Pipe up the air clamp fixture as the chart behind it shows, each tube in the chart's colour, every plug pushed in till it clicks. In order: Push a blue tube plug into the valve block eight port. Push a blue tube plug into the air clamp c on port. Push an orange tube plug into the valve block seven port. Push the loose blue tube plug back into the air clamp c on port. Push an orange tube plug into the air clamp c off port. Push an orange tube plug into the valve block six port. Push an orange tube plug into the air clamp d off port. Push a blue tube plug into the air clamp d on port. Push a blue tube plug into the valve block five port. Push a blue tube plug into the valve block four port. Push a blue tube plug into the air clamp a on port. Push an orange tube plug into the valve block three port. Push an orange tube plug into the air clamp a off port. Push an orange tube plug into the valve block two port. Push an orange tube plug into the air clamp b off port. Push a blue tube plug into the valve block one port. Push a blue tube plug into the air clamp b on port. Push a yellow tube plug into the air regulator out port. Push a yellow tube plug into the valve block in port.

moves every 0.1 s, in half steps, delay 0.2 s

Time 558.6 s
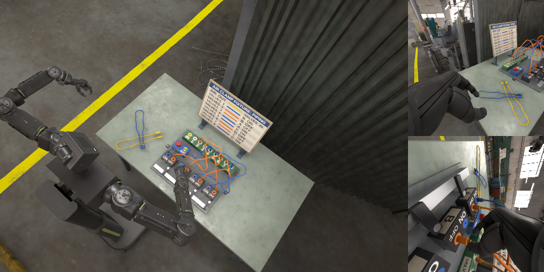C564 R507887375550574545433500574010t511523604i513556605m505537555r491535548l482534544e508812279 L362833468534582454420500440014t512480604i513442605m505464562r492466555l482467550e289791412

R515446434473540540500m500500505r500500502
R528440444470544549500m500500503r500500502l500500501
R534424452472546553500m500500502l500500501
R535410456475548556500m500500502
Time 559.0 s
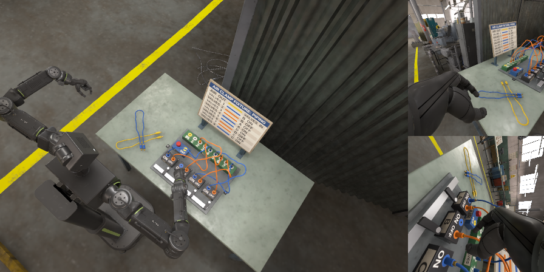C564 R506875364544585528447500585014t512521604i513558605m505536561r492534552l481534548e501807266 L362833467535582454420500440014t512480604i513442605m505464562r492466555l482467550e289791412

R536400459479548557500r500500502l501500501
R536394459483548559500
R537392458488550560500t501500500
R538392456491550560500l500499501
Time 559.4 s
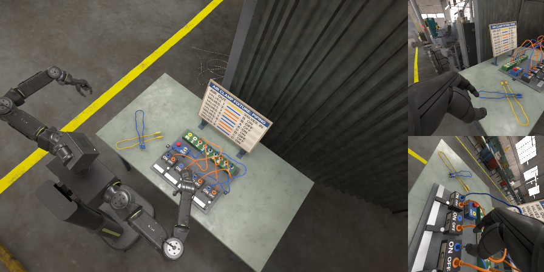C564 R512861356520598506472500596014t512521604i513558605m505536562r492534555l482533549e497806260 L362833468535582454420500440014t512480604i513442605m505464562r492466555l482467550e289791412

R540394455496550560500
R541396453499550559500
R541404451503550561500
R541416451507550559500
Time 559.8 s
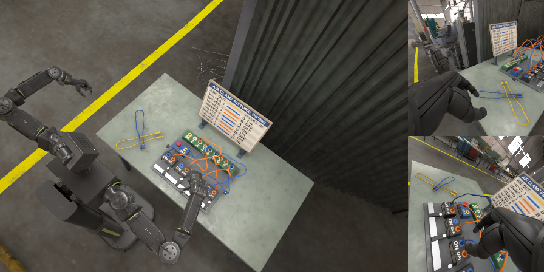C564 R517844349487599501500499600014t513521604i513558605m505536563r492534555l482533550e495806258 L362833467535582454420500440014t512480604i513442605m505464562r492466555l482467550e289791412

R538442451510546553500
R535472454510540545500
R529498461510530534500e481512482
R523514467509522525500e483516486
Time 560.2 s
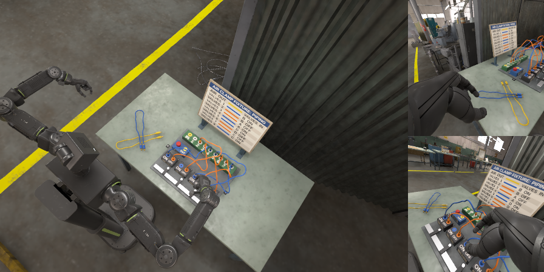C564 R522832342460591511525499597014t513521604i513558605m505536563r492534555l482533550e492806256 L362833467535582454420500440014t512480604i513442605m505464562r492466555l482467550e289791412

R514514480506514514500
hold
R501504496
hold
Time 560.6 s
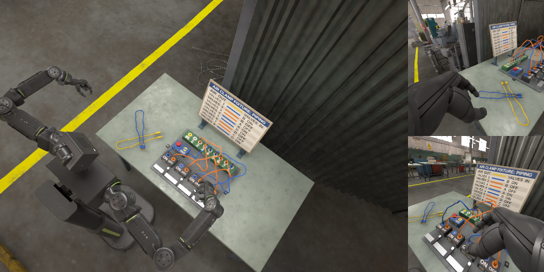C564 R526832337448582523539499592014t513521604i513558605m505536563r492534555l482533550e490808253 L362832467535582454420500440014t512480604i513442605m505464562r492466555l482467550e289791412

hold
R499476499
R497448497
R497410497
R497384497
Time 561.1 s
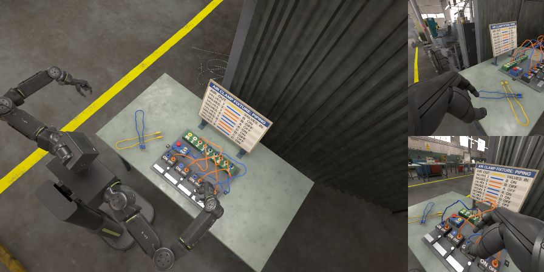C564 R526832337448582523540500592014t513521604i513558605m505536563r492534555l482533550e489808253 L362833467534582454420500440014t512480604i513442605m505464562r492466555l482467550e289791412

R498380496
R498392496e516460515 Le501500499
R497412497e509448508 Le500500497
R496434499e503448506
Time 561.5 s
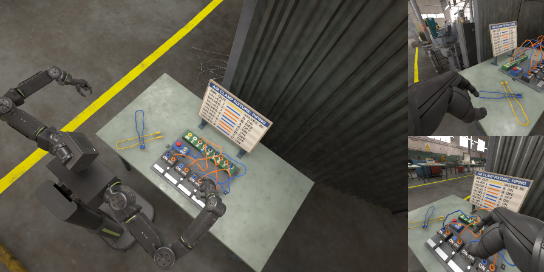C564 R526816337448582523540500592014t513521604i513558605m505536563r492534555l482533550e492806255 L362833467535582454420500440014t512480604i513442605m505464562r492466555l482467550e289791412

R497458500e502462504 Le499504499
R497478500
hold
R499496499
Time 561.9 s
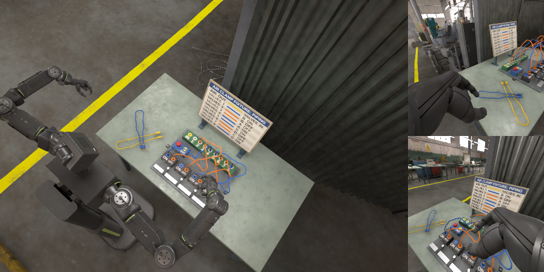C564 R526804336448582523540500592014t513521604i513558605m505536563r492534555l482533550e493798256 L362833467534582454420500440014t512480604i513442605m505464562r492466555l482467550e289790412

hold
hold
B502500500
B509500500
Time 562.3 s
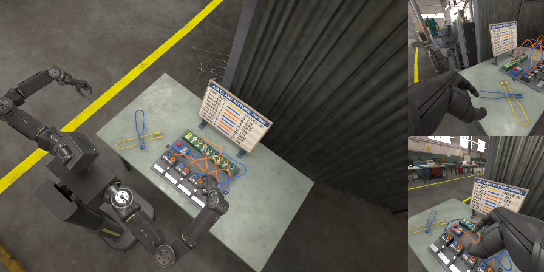C564 R526803337448582523540500592014t513521604i513558605m505536563r492534555l482533550e493797257 L362833467534582454420500440014t512480604i513442605m505464562r492466555l482467550e289791412

B521500500
B532499501
B541499501
B548499501
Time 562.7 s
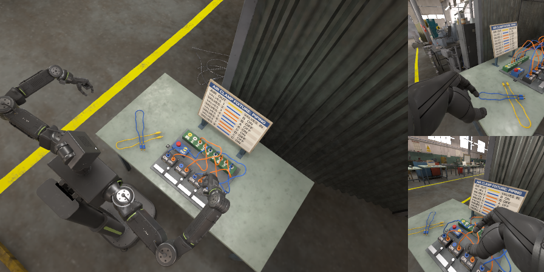C564 R528802340448582524540499592014t513521604i513558605m505536563r492534555l482533550e495797260 L364832471535582455420501440014t512480604i513442605m505464562r492466555l482467550e291791415

B554499501
B556499501
B556499501
B553499501
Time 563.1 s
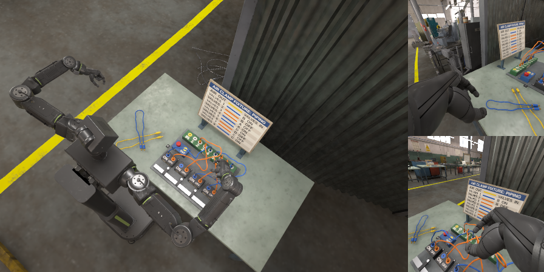C564 R543803358448582523539500592014t513521604i513558605m505536563r492534555l482533550e509797276 L379833489535582454420500440014t512480604i513442605m505464562r492466555l482467550e304791430

B549499501
B541499501
B532499501
B521500500
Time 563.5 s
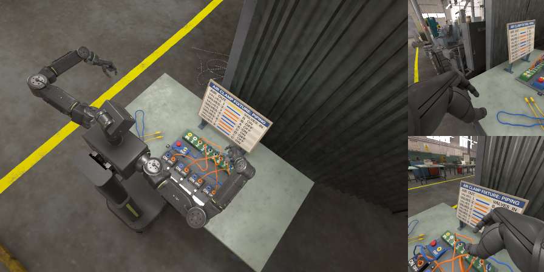C564 R558803377447582522539500592014t513521604i513558605m505536563r492534555l482533550e523797294 L393833506535582454420500440014t512480604i513442605m505464562r492466555l482467550e318791448

B510500500
hold
hold
hold
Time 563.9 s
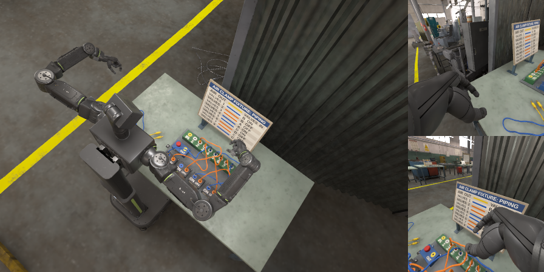C564 R562803383447582522539500592014t513521604i513558605m505536563r492534555l482533550e529797301 L397833512535582454420500440014t512480604i513442605m505464562r492466555l482467550e324791455

hold
hold
hold
hold
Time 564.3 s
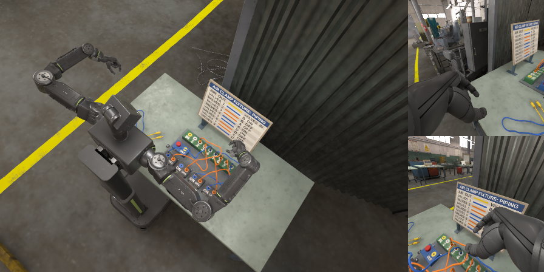C564 R562803382448582523539500592014t513521604i513558605m505536563r492534555l482533550e530797302 L397832511535582454420500440014t512480604i513442605m505464562r492466555l482467550e324791456

hold
hold
hold
hold
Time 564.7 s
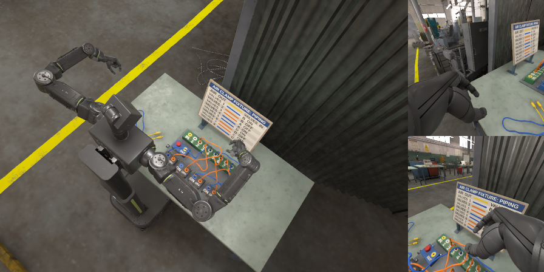C564 R562803382448582523539500592014t513521604i513558605m505536563r492534555l482533550e530797302 L397833512535582454420500440014t512480604i513442605m505464562r492466555l482467550e324791456

L504502490509510505500
L509504476517520511500
L517506459532534519500
L524510443542546523500
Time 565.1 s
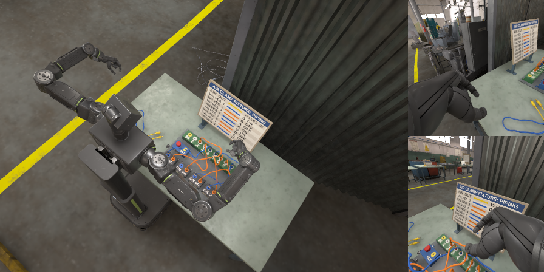C564 R562803382448582523539500592014t513521604i513558605m505536563r492534555l482533550e530797302 L397833511532583455419501442014t512480604i513442605m505464562r492466555l482467550e324791456

L528512436551554524500
L530514431554558521500
L527518431554560516500
L525526430551564510500
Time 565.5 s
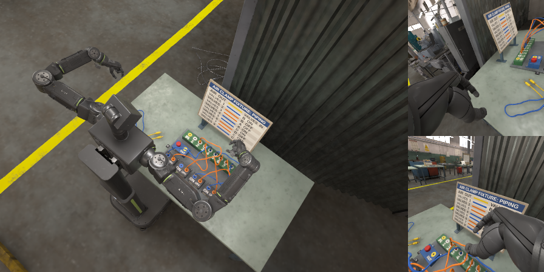C564 R562803382448582523539500592014t513521604i513558605m505536563r492534555l482533550e530797302 L401835503512595472407501464014t512480604i513442605m505464562r492466555l482467550e324790454

L525534430548568505500
L525542430542570499500
L524550432538574495500
L521556432532576492500
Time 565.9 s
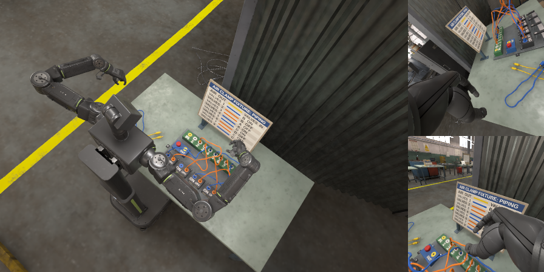C564 R562803382448582523539500592014t513521604i513558605m505536563r492534555l482533550e530797302 L405840492500600499400500501014t512480604i513442605m505464562r492466555l482467550e323789452

L520560433529578489500
L521560434527578487500
L521562434524578484500
L520562436522578483500
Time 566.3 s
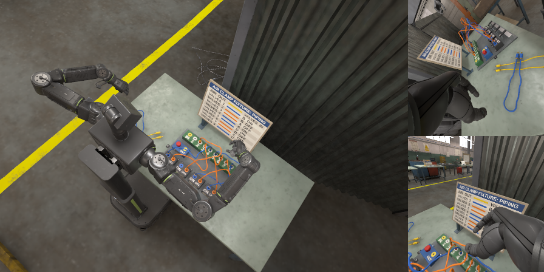C564 R562803382448582523539500592014t513521604i513558605m505536563r492534555l482533550e530797302 L409849482508598517410500543014t512480604i513442605m505464562r492466555l482467550e322790452

L520562436521578478500
L518562437519578477500
L518562437516578474500
L517562439514578474500
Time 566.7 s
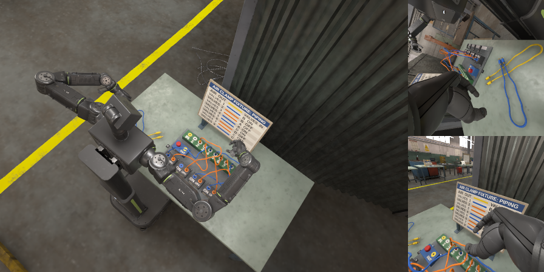C564 R562803382448582523539500592014t513521604i513558605m505536563r492534555l482533550e530797302 L414860472528594522437500578014t512480604i513442605m505464562r492466555l482467550e324794455

L518562440509578473500
L520564442508580472500
L520564442504580470500
L520564444501578470500
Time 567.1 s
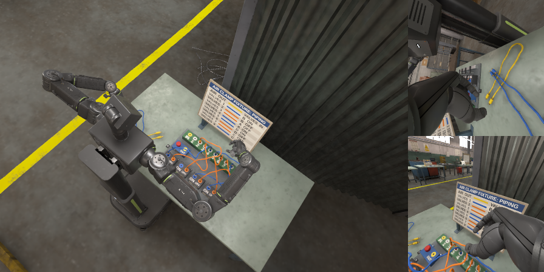C564 R562803382448582523539500592014t513521604i513558605m505536563r492534555l482533550e530797302 L417870461549586511478500597014t512480604i513442605m505464562r492466555l482467550e328799463

L521564443497578472500
L523564444494578472500
L524564443491578472500
L526562444488578475500e595582554
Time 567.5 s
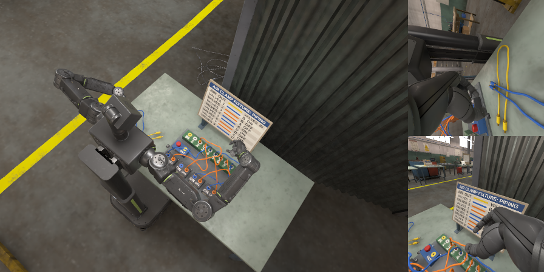C564 R562803382448582523539500592014t513521604i513558605m505536563r492534555l482533550e530797302 L422881451563576485523500597014t512480604i513442605m505464562r492466555l482467550e336809473

L527560440488580480500e609582551
L528558439490582488500
L532554434498582496500
L535548431507580504500e654568533
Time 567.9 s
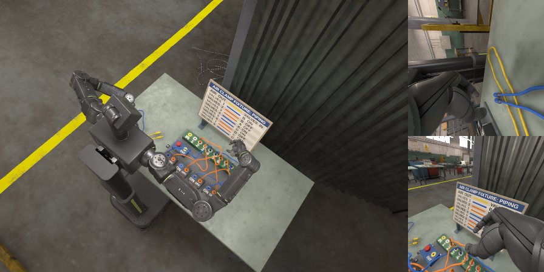C564 R562803382448582523539500592014t513521604i513558605m505536563r492534555l482533550e530797302 L426891440558565452563500577014t512480604i513442605m505464562r492466555l482467550e351822482

L535536434516570507500e661538532
L530526443521560509500e658510529
L522518454520546508500e638492521
L513514466516534507500e611486512
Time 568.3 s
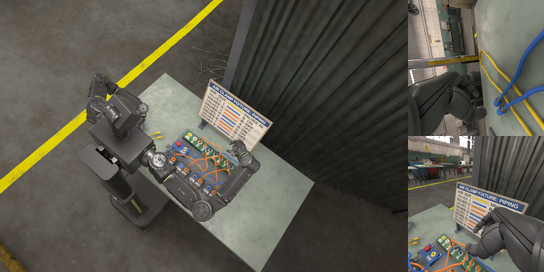C564 R562803382448582523539500592014t513521604i513558605m505536563r492534555l482533550e530797302 L431898430535566434588500547014t512480604i513442605m505464562r492466555l482467550e374834488

L505508480510520504500e569488505
hold
L497500497503504500500
L497500500
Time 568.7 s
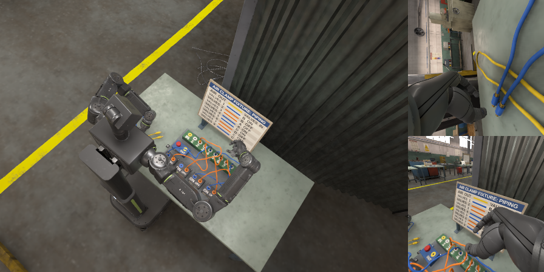C564 R563803382448582523539500592014t513521604i513558605m505536563r492534555l482533550e530797302 L433901424517574435597500526014t512480604i513442605m505464562r492466555l482467550e394833491

hold
hold
hold
hold
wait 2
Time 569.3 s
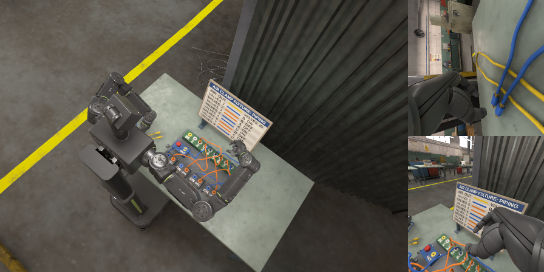C564 R562803382448582523539500592014t513521604i513558605m505536563r492534555l482533550e530797302 L433901423516575435597500524014t512480604i513442605m505464562r492466555l482467550e395832491

L497504492
L495508482
L495516468
L496522458
L496532458
L496538463
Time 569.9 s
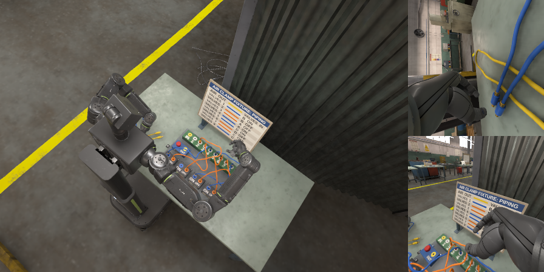C564 R562803382448582523539500592014t513521604i513558605m505536563r492534555l482533550e530797302 L433903420516574435597500524014t512480604i513442605m505464562r492466555l482467550e396834490

L497538475499500499500
L497532486
L497522497
L500510500500500500500
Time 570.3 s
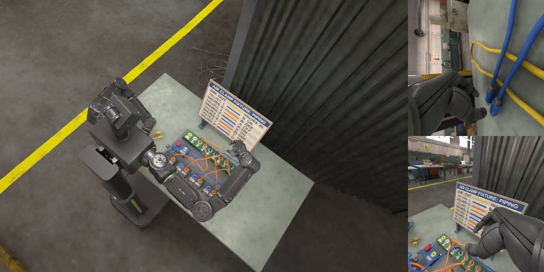C564 R562803382448582523539500592014t513521604i513558605m505536563r492534555l482533550e530797302 L433909414516574435597500524014t512480604i513442605m505464562r492466555l482467550e399839487

L513504507
L524500515
L516500527e510490504
L499500535
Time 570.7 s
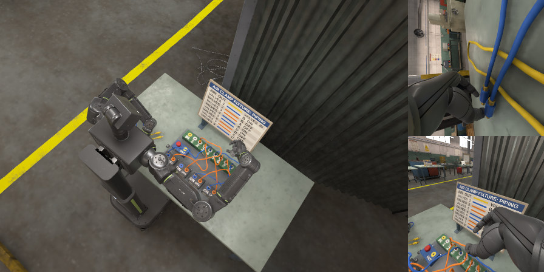C564 R562803382448582523539500592014t513521604i513558605m505536563r492534555l482533550e530797302 L434911415516574435597500524013t512479604i513442605m505464562r492466555l482467550e400841486

L484500540
L478500540
L481498529
hold
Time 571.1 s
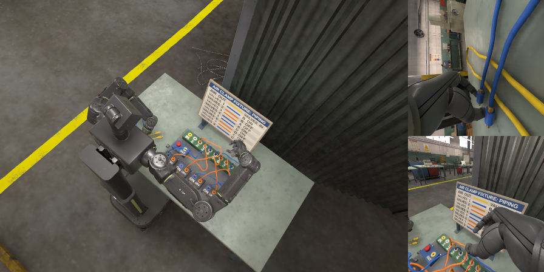C564 R563803382447582523539500592014t513521604i513558605m505536563r492534555l482533550e530797302 L435911419516574435597500524014t512479604i513442605m505464562r492466555l482467550e400839487

hold
hold
hold
L497500500
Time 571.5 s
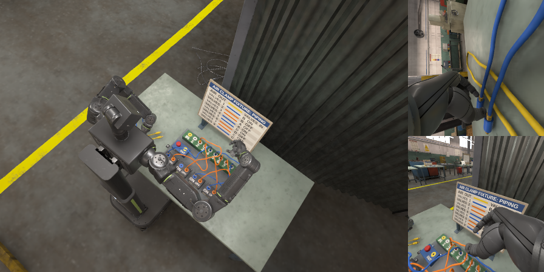C564 R562803382448582523539500592014t513521604i513558605m505536563r492534555l482533550e529797302 L433911423516574435597500524014t512479604i513442605m505464562r492466555l482467550e397838488

hold
L497502500
L499504499
L499506499t500496500i499504500
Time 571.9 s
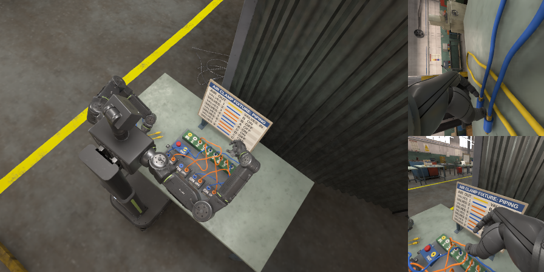C564 R562803382448582523539500592014t513521604i513558605m505536563r492534555l482533550e530797302 L433911423516574435597500524014t512479604i513442605m505464562r492466555l482467550e397838488

hold
Lt500496500i500505500
Lt500496500i500505500
Li500505500
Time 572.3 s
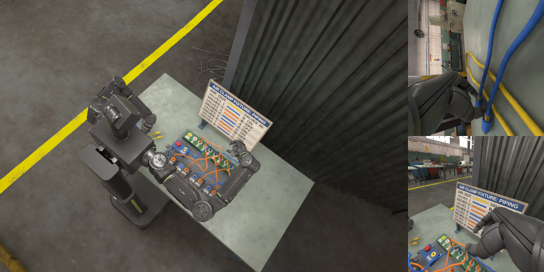C564 R562803382448582523539500592014t513521604i513558605m505536563r492534555l482533550e529797302 L433912423516574435597500524009t512476604i513445605m505464562r492466555l482467550e397838488

Lt500496500i501505500
Lt500498499i500504499
Lt501487496i502513495m500500498r500500499l500500498
Lt502478491i504522490m500500497r500500497
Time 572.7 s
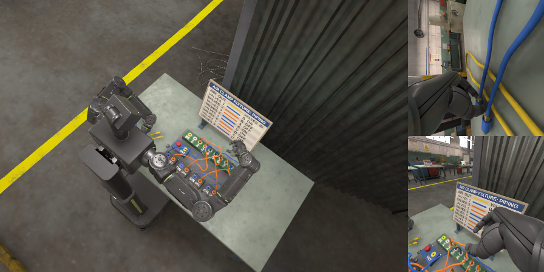C564 R562803382448582523539500592014t513521604i513558605m505536563r492534555l482533550e529797302 L433912423516574435597500524005t512474605i513449606m505464562r492466555l482467550e397838488

Lt503473488i505525487l501500498
Lm500500497l501500498
Li505525487r500500498
L499498499t505475489m500500497r500500498l500500498
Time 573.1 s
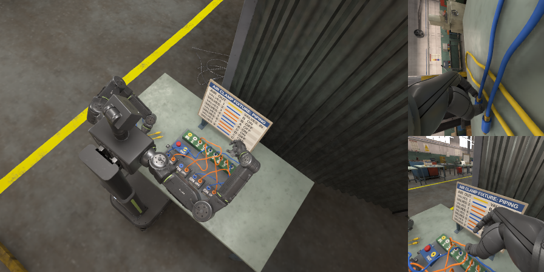C564 R562803382448582523539500592014t513521604i513558605m505536563r492534555l482533550e529797302 L433912423516574435597500524002t512471604i514451605m505464560r492466553l482467548e397838488

L499494499r500500498l500500498
L499492499
Lm500500497r500500498l500499498
hold
